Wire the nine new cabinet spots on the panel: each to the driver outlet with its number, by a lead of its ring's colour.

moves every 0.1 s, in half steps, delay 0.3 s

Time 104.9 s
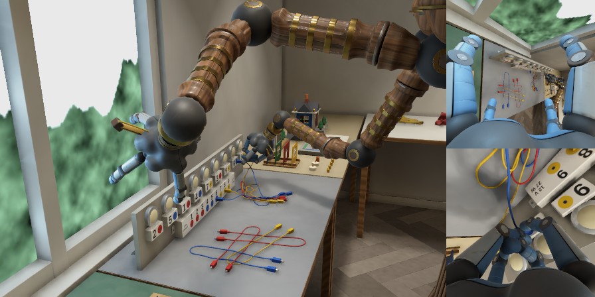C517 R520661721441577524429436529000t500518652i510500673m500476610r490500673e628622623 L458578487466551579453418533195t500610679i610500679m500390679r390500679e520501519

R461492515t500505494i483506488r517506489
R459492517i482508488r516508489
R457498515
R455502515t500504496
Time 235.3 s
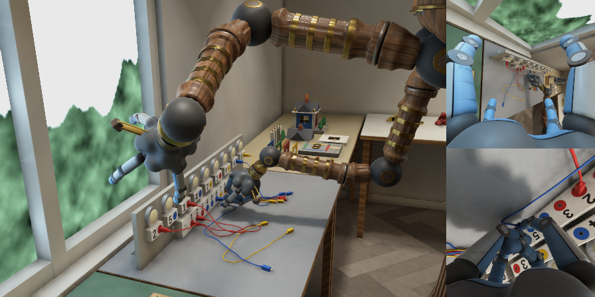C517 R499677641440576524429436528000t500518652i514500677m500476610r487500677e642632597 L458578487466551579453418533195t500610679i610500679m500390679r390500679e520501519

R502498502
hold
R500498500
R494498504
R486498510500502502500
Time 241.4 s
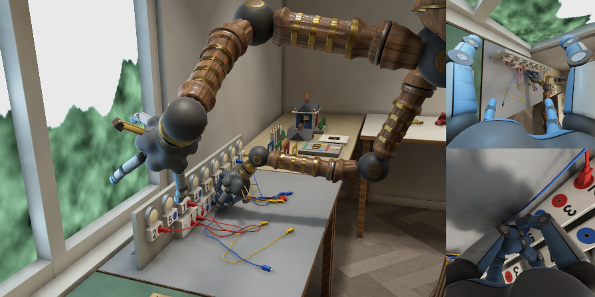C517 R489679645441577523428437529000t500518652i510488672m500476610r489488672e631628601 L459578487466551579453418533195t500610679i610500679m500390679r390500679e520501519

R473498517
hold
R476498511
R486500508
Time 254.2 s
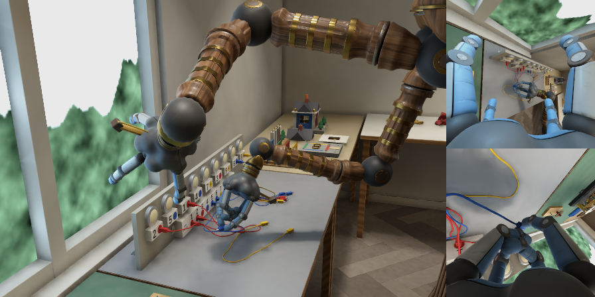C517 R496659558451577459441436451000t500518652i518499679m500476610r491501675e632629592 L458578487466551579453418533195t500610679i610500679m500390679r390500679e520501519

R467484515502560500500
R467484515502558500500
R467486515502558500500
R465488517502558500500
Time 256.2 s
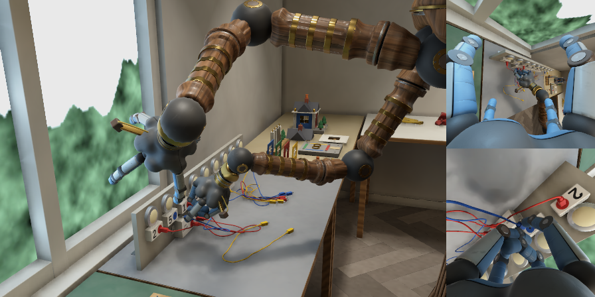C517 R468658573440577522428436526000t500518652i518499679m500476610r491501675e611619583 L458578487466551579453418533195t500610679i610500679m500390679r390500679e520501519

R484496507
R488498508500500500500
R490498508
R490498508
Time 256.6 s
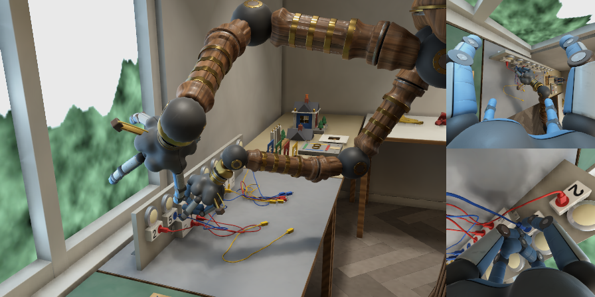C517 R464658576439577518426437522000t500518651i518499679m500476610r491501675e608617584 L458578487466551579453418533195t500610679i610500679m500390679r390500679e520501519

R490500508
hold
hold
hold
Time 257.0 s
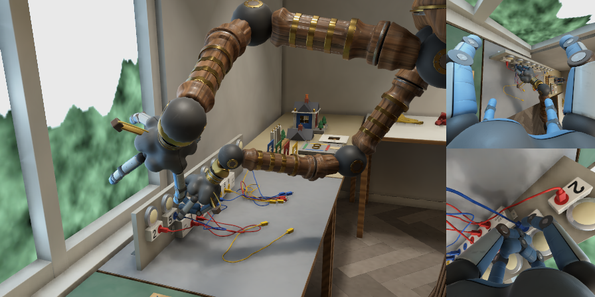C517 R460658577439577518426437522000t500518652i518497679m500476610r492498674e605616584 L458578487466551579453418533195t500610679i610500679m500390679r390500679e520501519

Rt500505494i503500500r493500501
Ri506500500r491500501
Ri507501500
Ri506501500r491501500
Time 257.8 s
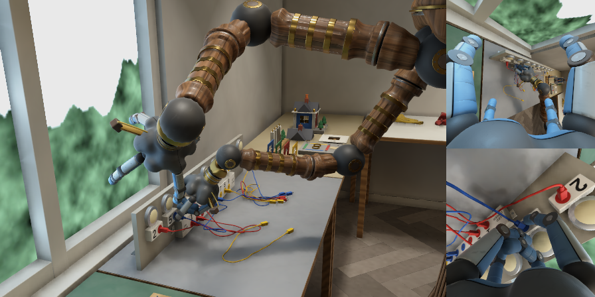C517 R459658578439577518426437523000t500519650i525497679m500476610r482498674e604615585 L458579487467551579453418533195t500610679i610500679m500390679r390500679e520501519

Rt500504497r501501501
Rt500504497
hold
Rt500505493
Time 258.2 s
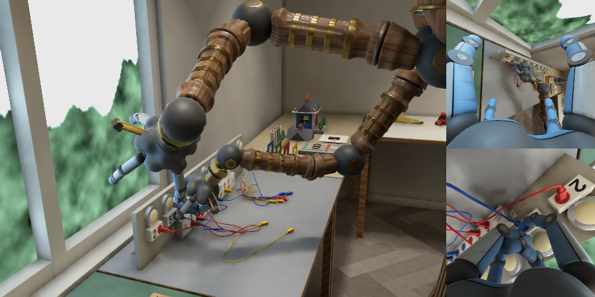C517 R459658578439577518426437522000t500518652i523499679m500476610r477500679e605615585 L458578487466551579453418533195t500610679i610500679m500390679r390500679e520501519

hold
R510502496500504500500
R516508491502510502500
R520510489502512502500
R520508489500510502500
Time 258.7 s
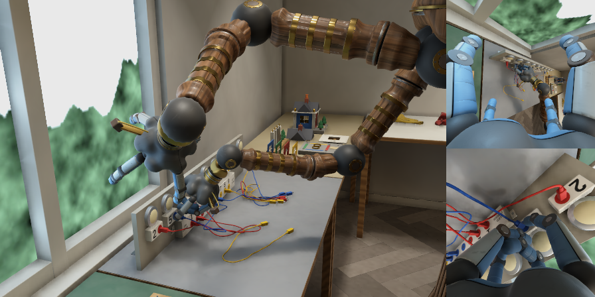C517 R459658578439577518426437522000t500518651i523500679m500476610r478500678e605615585 L458578487466551579453418533195t500610679i610500679m500390679r390500679e520501519

Rt500504496
R504500500t500504497
Rt500504497
Rt500504497
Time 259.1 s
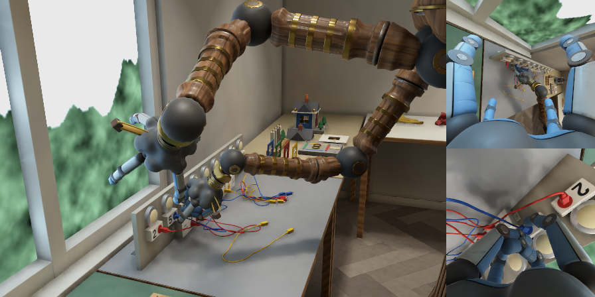C517 R463660575440577523429436528000t500519650i523500679m500476610r478500678e607617583 L458578487466551579453418533195t500610679i610500679m500390679r390500679e520501519

Rt500504498i491500500r509500500
Rt500504497i482500491r518500491
Rt500505493i481500489r519500489
Ri482500488r518500488
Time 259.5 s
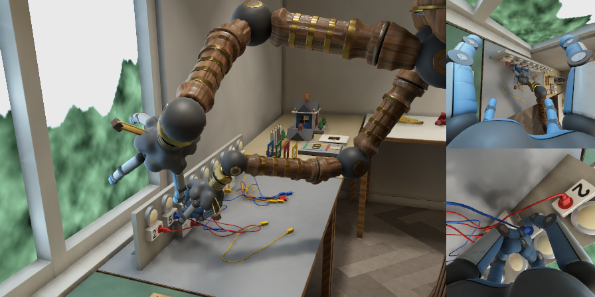C517 R463661575440576524429436528000t500518652i523500679m500476610r478500678e607617582 L458578487466551579453418533195t500610679i610500679m500390679r390500679e520501519

Ri483502488r517502488
Ri483502488r517503488
hold
R502496500
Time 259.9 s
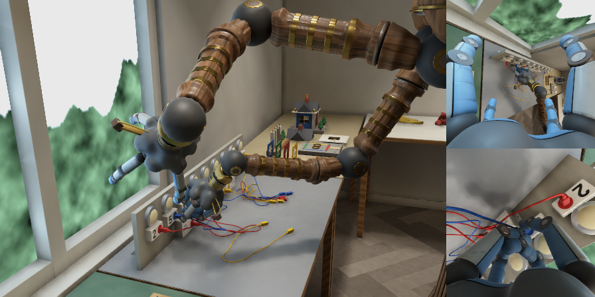C517 R463661575440577524429436528000t500518651i511499674m500476610r490499673e607617582 L458578487466551579453418533195t500610679i610500679m500390679r390500679e520501519

Rt500504497
Ri483501488
hold
hold
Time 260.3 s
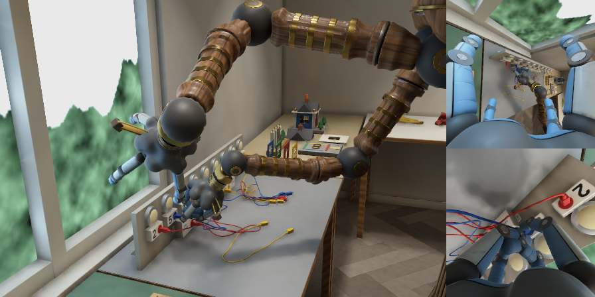C517 R463661575440577524429436528000t500519650i510500673m500476610r491500673e607617582 L458578487466551579453418533195t500610679i610500679m500390679r390500679e520501519

R494496504500500500500
R488494508
R480492509t500505494
R474492513t500505494i484504489r516505489
R472494513
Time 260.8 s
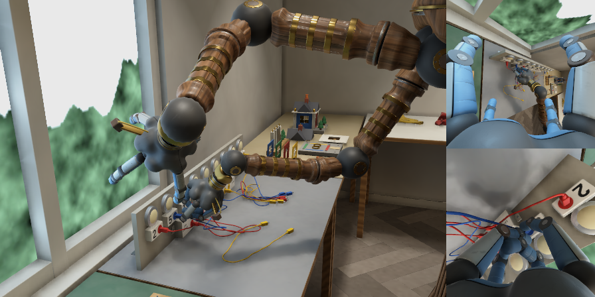C517 R463661575440577524429436528000t500518652i510500673m500476610r491500673e607617582 L458578487466551579453418533195t500610679i610500679m500390679r390500679e520501519

R472490513500500502500i483506489
R470492513
R468496513t500504496r517512490
R472498513
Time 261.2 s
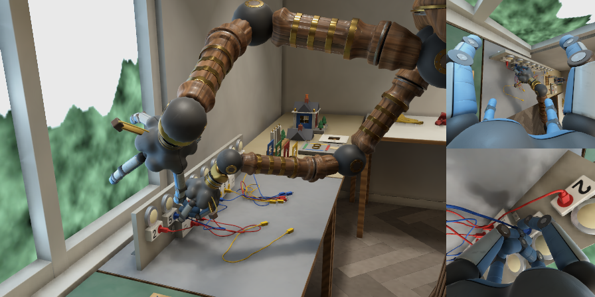C517 R461660576441577524428437528000t500519650i510494673m500476610r490493672e604615582 L458578487466551579453418533195t500610679i610500679m500390679r390500679e520501519

R473500515
R473500515
R473498517
R473496515
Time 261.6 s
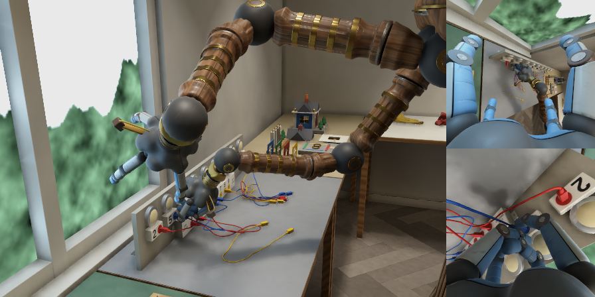C517 R459660577442578524428437528000t500519651i509487671m500476610r490486671e602613582 L459578487466551579453418533195t500610679i610500679m500390679r390500679e520501519

R476496513
R486498508
R496502504
R506502500
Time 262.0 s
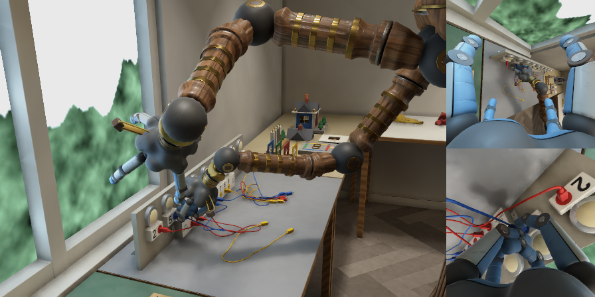C517 R459659577442578524427437528000t500518651i509486671m500476610r490485670e601613582 L458578487466551579453418533195t500610679i610500679m500390679r390500679e520502519

R510502498
R506498500
Ri482504489r518506489
Ri482502487
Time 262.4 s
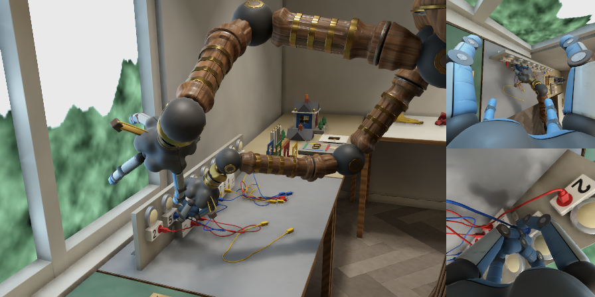C517 R460660576441577524428437528000t500518650i510493672m500476610r490492672e604615582 L458579487466551579453418533195t500610679i610500679m500390679r390500679e520501519

Rt500504496r518504488
Rt500504497i505501500r496501500
Ri509500501r491500501
Rt500504498i509501501
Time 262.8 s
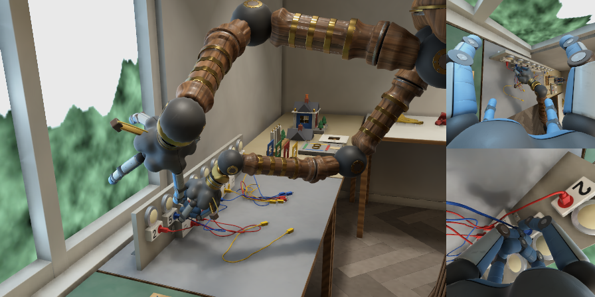C517 R461661576441577524428436528000t500518651i510497673m500476610r490496673e605616582 L458578487466551579453418533195t500610679i610500679m500390679r390500679e520501519

Rt500504496i509501500r491501500
Rt500505494i510501502r489502502
Rt500505493i505502504r494503504
Ri500502503r500503503
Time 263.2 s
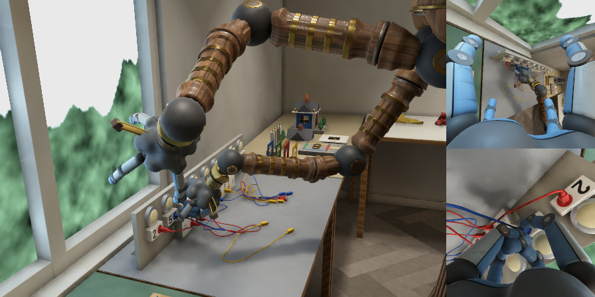C517 R461660576440577524429436528000t500518653i517497673m500476610r484496673e605615582 L458578487466551579453418533195t500610679i610500679m500390679r390500679e520501519

Ri497502502r504502502
Ri498501502r502501503
Rr500501502
Rt500504496
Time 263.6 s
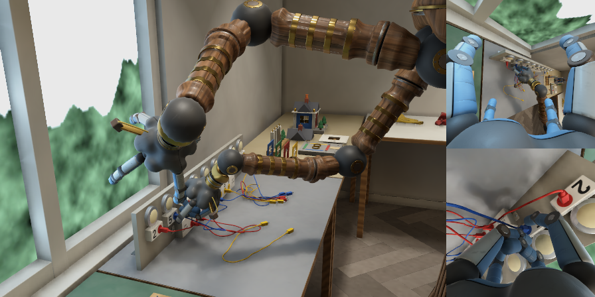C517 R461660576440577524429436528000t500519650i524499677m500476610r476499676e605615582 L458578487466551579453418533195t500610679i610500679m500390679r390500679e520501519

Rt500504497
Rt500504497
R504494500t500504497
R516480497t500504497
R530462491500502500500
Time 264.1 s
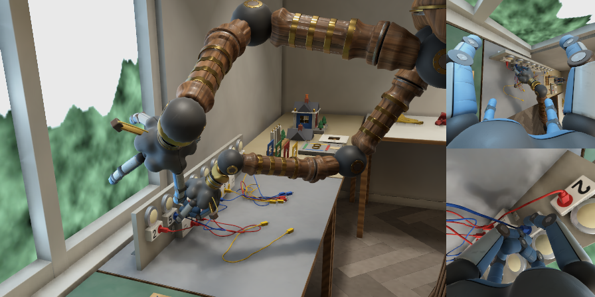C517 R461660576440577524429436528000t500518652i523499679m500476610r478500678e605615582 L458578487466551579453418533195t500610679i610500679m500390679r390500679e520501519

R554456488500512500500t500505493
R572460490500526500500
R572484504502542500500
R559508520502554500500
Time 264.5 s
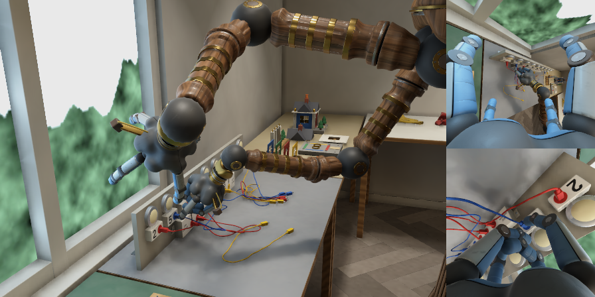C517 R465655575441577525429436530000t500518653i522499679m500476610r478500678e607617582 L458578487466551579453418533195t500610679i610500679m500390679r390500679e520501519

R553520528500560498500
R551520530500562498500t500504496
R553518528502562498500
R555516528502560500500t500504497
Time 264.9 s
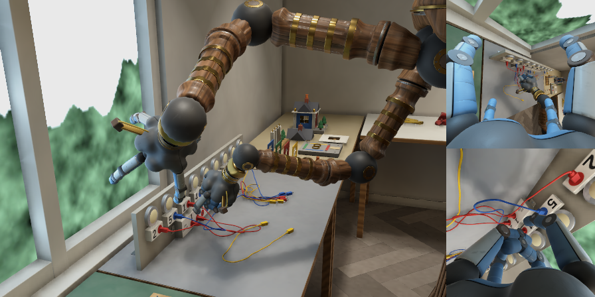C517 R480653578452577543443436551000t500519650i522500679m500476610r478500678e613620579 L458578487466551579453418533195t500610679i610500679m500390679r390500679e520501519

R553516530500560500500t500504497
R553518530500562498500t500504497
R551516532500562498500t500504497
R551518532500560500500
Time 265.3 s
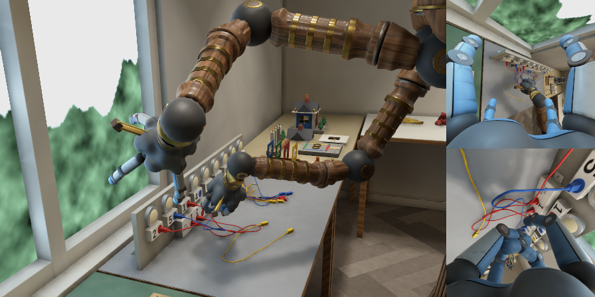C517 R492658585476577559472436571000t500518651i522500679m500476610r478500678e609617575 L458578487466551579453418533195t500610679i610500679m500390679r390500679e520501519

R553518532500560500500t500505493
R553518534500560498500
R553516534500560498500
R551516534500558500500e470476497
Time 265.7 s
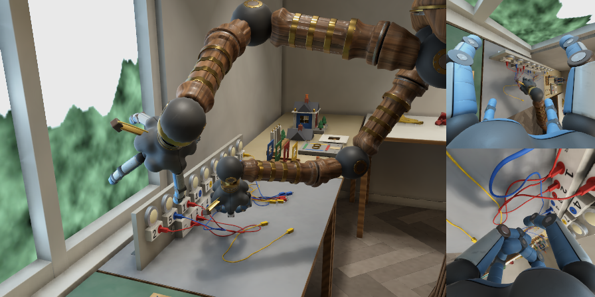C517 R503661591501577564502436577000t500518653i522500679m500476610r478500678e604613572 L458578487466551579453418533195t500610679i610500679m500390679r390500679e520501519

R545514534500552500500e474476485
R543514527500546500500t500504496e477476475
R543512527500546500500e477474475
R547514532500550500500t500504497e473472481
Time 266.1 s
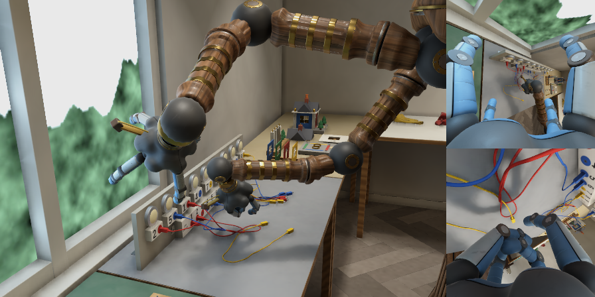C517 R516666599532577555539436566000t500519650i522500679m500476610r478500678e598609572 L458578487466551579453418533195t500610679i610500679m500390679r390500679e520501519

R547516532500550500500t500504497e472474487
R539514525500540498500t500504497e476478495
R525508517500526500500t500504498e480482499
R512504510502512500500t500504496e484484499
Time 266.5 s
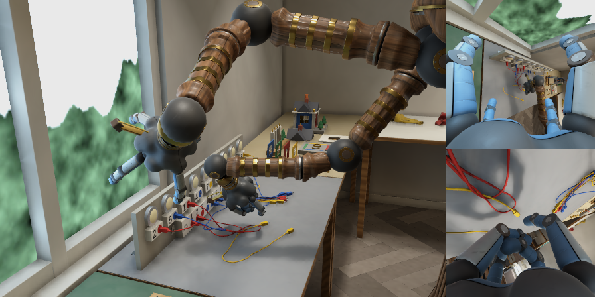C517 R526670605551577539561436547000t500518651i522500679m500476610r478500678e595605567 L458578487466551579453418533195t500610679i610500679m500390679r390500679e520501519

R504502504t500505493e486486498
Re488488498
R504500500
hold
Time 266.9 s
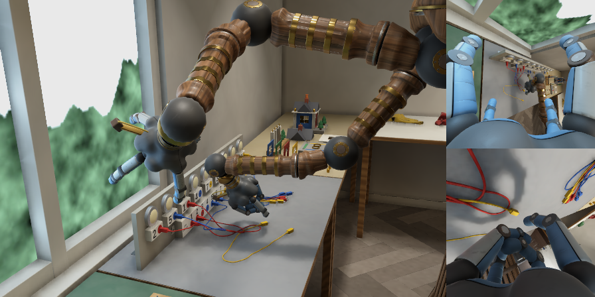C517 R531672608557577530568436535000t500518653i522500679m500476610r478500678e593602565 L458578487466551579453418533195t500610679i610500679m500390679r390500679e520501519

hold
R502510502e486486498
R502524502t500504496e482482497
R502536500t500504497e484486507
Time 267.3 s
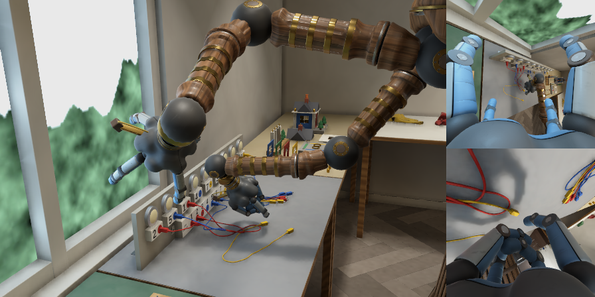C517 R531672608557576530568435536000t500519650i522500679m500476610r478500678e592602564 L458578487466551579453418533195t500610679i610500679m500390679r390500679e520501519

R504544502498498502500t500504497e487492518
R504536502t500504497
R504520500500500502500t500504497
R502508500
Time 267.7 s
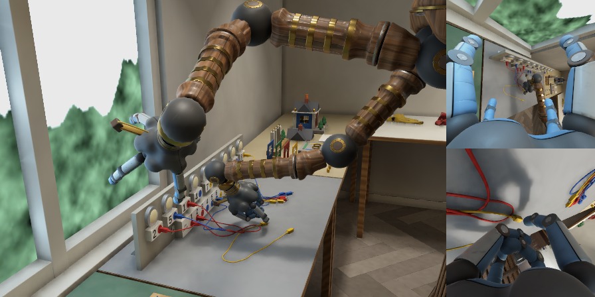C517 R531678608557576530567435535000t500518651i522500679m500476610r478500678e590600564 L458578487466551579453418533195t500610679i610500679m500390679r390500679e520501519

Rt500505493
hold
hold
Ri491500499r509500499
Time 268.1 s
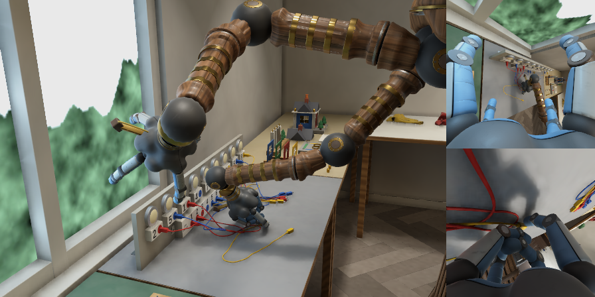C517 R531683608557577530568436536000t500518653i522500679m500476610r478500678e590600565 L458578487466551579453418533195t500610679i610500679m500390679r390500679e520501519

Ri487500497r512500497
Rt500504496i487500496r513500495
Rt500504497i485500493r515500493
Ri483500490r516500492
Rt500504497r515500492
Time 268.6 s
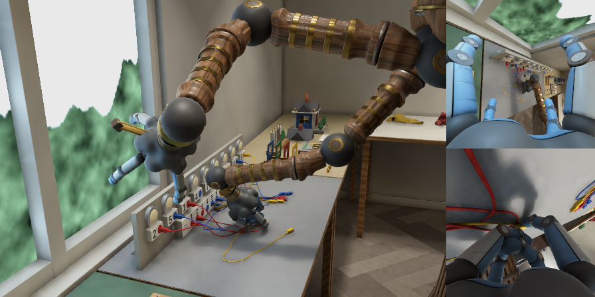C517 R531683608556577530568436536000t500519650i516500678m500476610r484500678e590600565 L458578487466551579453418533195t500610679i610500679m500390679r390500679e520501519

Rt500504497
Rt500504498
Rt500504497
Rt500505493
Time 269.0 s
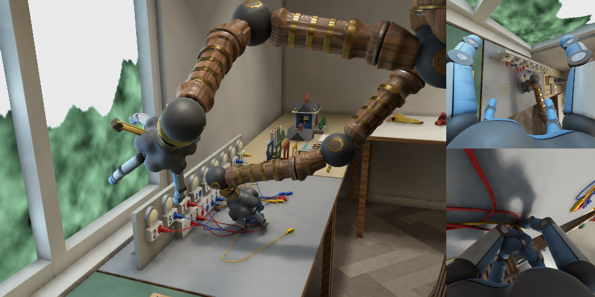C517 R531683608556577530568436536000t500518652i513500678m500476610r486500678e590600565 L458578487466551579453418533195t500610679i610500679m500390679r390500679e520501519

hold
hold
R504490502
R504480502
R504468500
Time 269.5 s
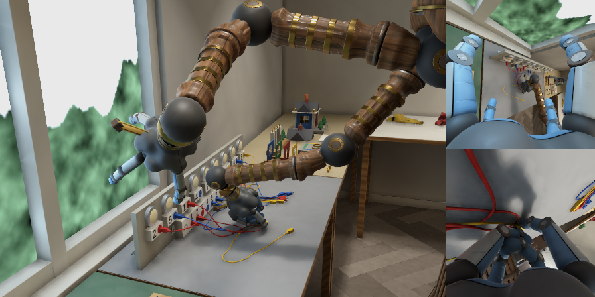C517 R531683608556577530568436536000t500518652i513500678m500476610r486500678e590600565 L458578487466551579453418533195t500610679i610500679m500390679r390500679e520501519

R504460500
R504464500
R502476500e488486494
R502488500e486486496
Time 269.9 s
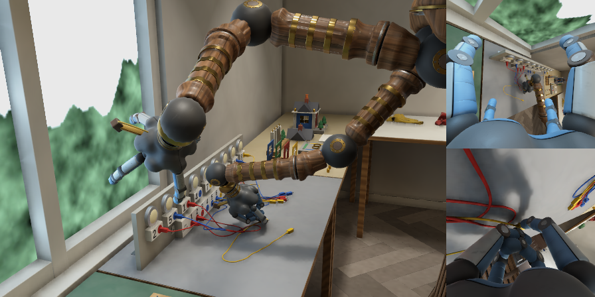C517 R531679608556577530568436536000t500519650i513500678m500476610r486500678e591600564 L458578487466551579453418533195t500610679i610500679m500390679r390500679e520501519

R502494500
hold
hold
Rt500505495i485500493r515500493
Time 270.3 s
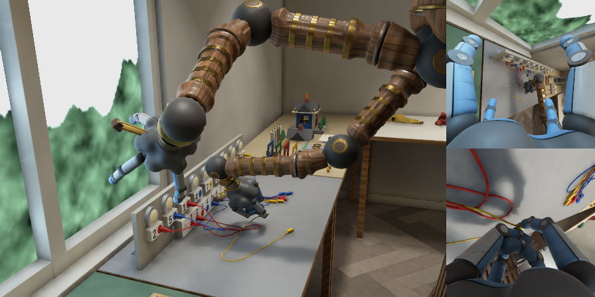C517 R531674608556577530568436536000t500518651i513500678m500475610r486500678e591600561 L458578487466551579453418533195t500610679i610500679m500390679r390500679e520501519

Ri482500488r518500488
hold
Rr518500488
Rt500504496
hold
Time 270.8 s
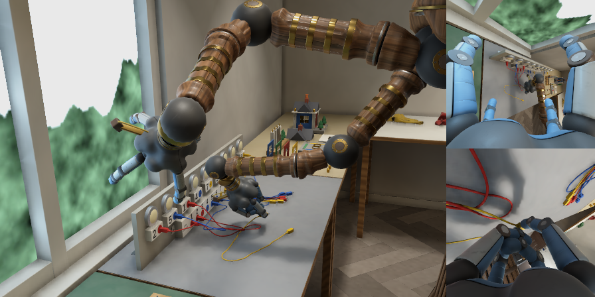C517 R531674608556577530568436536000t500518650i514500678m500476610r486500678e591600561 L458578487466551579453418533195t500610679i610500679m500390679r390500679e520501519

Rt500504497
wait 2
R502486506500492500500e496492494
R500476514500480500500e503496482
R495484526500464500500e519512483
R495496538500448500500e538532491
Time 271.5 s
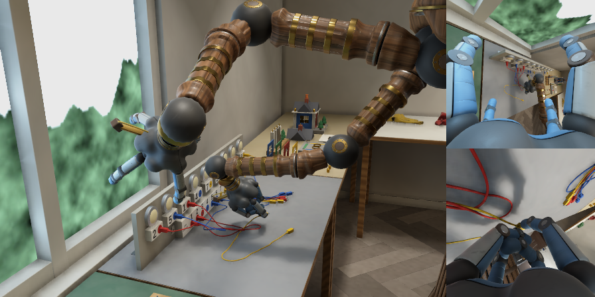C517 R531674608556577530568436536000t500518652i513500677m500476610r487500677e591600561 L458578487466551579453418533195t500610679i610500679m500390679r390500679e520501519

R495498544500442500500e552544498
R493498544502440500500e558548502
R493500544502440500500
R495500544500440500500
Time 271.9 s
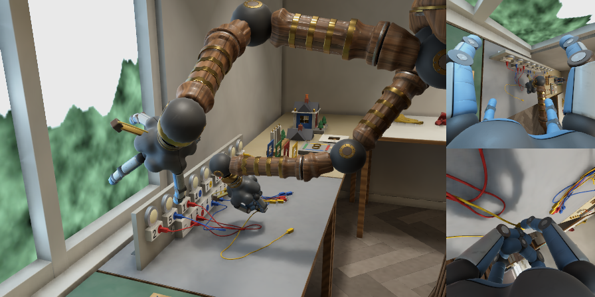C517 R529671614547577543556436553000t500518652i513500677m500476610r487500677e597604557 L458579487466551579453418533195t500610679i610500679m500390679r390500679e520501519

R494500546500440500500
R494500548502442502500
R494500548500442502500
R494500548500440500500
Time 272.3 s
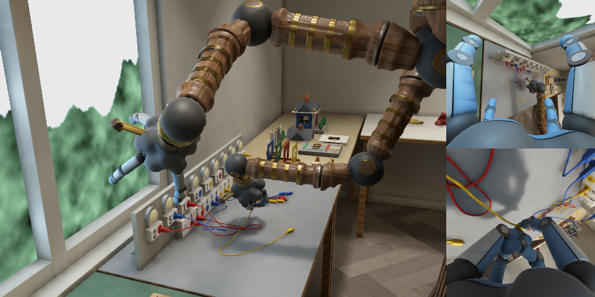C517 R526671623526577558530436571000t500518652i513500677m500476610r487500677e613616559 L458578487467551579453418533195t500610679i610500679m500390679r390500679e520501519

R494500550500440500500
R494500552500440502500
R494500552500442502500
R494500552500442502500
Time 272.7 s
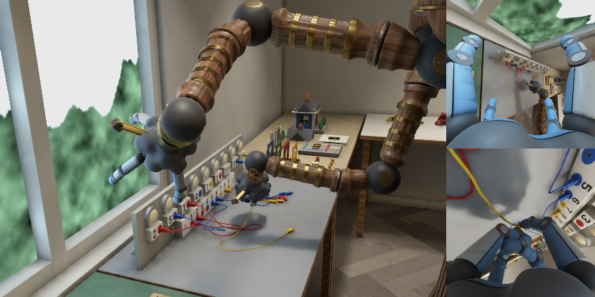C517 R523671635494577564491436576000t500518652i513500677m500476610r487500677e630626569 L458578487467551579453418533195t500610679i610500679m500390679r390500679e520501519

R494500552498440502500
R494500554498440502500
R494500554500442502500
R492502552500446502500
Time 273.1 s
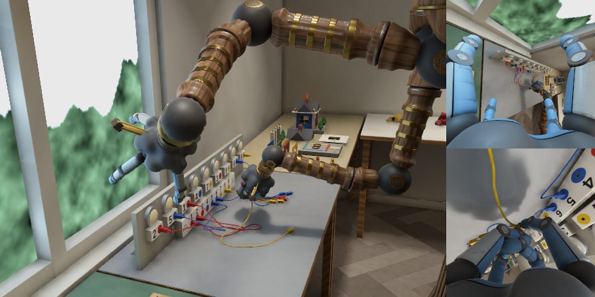C517 R520671645466577555458436564000t500518652i513500677m500476610r487500677e644632582 L458578487466551579453418533195t500610679i610500679m500390679r390500679e520501519

R482516549498454502500
R468532549498462502500
R463530537498478502500
R469522521
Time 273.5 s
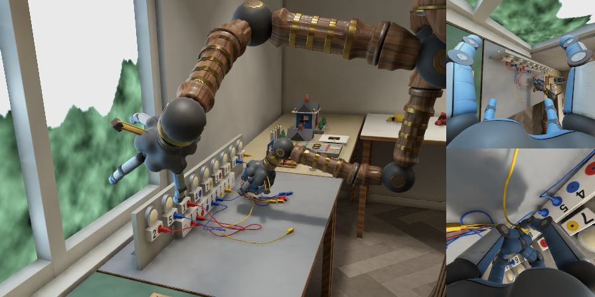C517 R517671654448577537437436543000t500518652i514500677m500476610r487500677e649634589 L458578487466551579453418533195t500610679i610500679m500390679r390500679e520501519

R482510509500500500500
R492502506
hold
R500500500
